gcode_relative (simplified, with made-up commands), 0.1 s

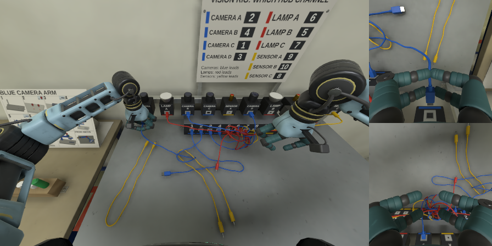R 351 -287 234, 0 -1 -100, 0 100 -1, 25, tips 19 -21 109, 19 21 109, -19 21 109, -19 -21 109. L 493 185 153, 4 1 -100, 0 100 1, 0, tips 19 6 107, 19 -6 106, -19 -13 108, -19 12 108. Base. Head 0 47. Camera 133 -1 573, 68 0 -73, 0 -100 0

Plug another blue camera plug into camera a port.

T1 G91 G1 X0.0 Y0.0 Z0.0 A0.0 B0.0 C0.0 S25.7
T2 G91 G1 X5.2 Y0.0 Z1.5 A-0.2 B0.1 C0.0 S0.5
